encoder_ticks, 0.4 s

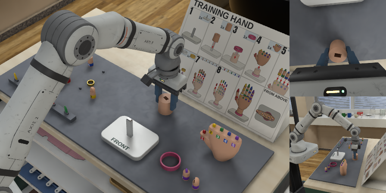R joints -8 41 85 1 54 -5, 667 91 922, 0 1 -100, -22 98 1, 45. Torso joints 486. Camera -10 -684 1906, 44 58 -68, 79 -61 0
1953,2516,3013,2056,2660,1993,45,486

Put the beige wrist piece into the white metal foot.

1954,2454,3043,2055,2694,1958,35,486
